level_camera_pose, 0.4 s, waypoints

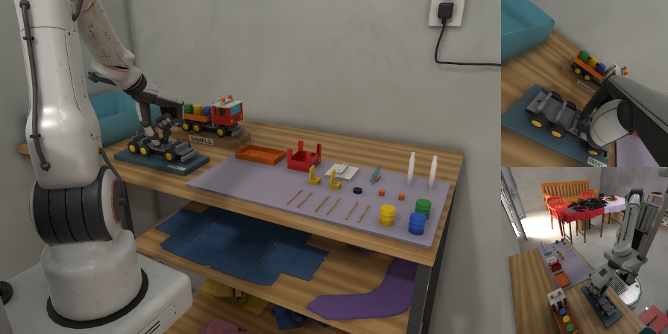R -276 393 1123, 2 100 4, 55 -4 84, 1, tips 20 51 176, 22 84 178, 9 62 105, -14 57 94, -30 55 85. Base. Camera 465, -1 40 92, 100 3 0
R431598531502600504555496584001t500500500i500500500m500500500r500500500l500500500 B500500500

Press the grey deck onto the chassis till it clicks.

R431603530502600504555496583005t502496502m499500500r499500500l501500501
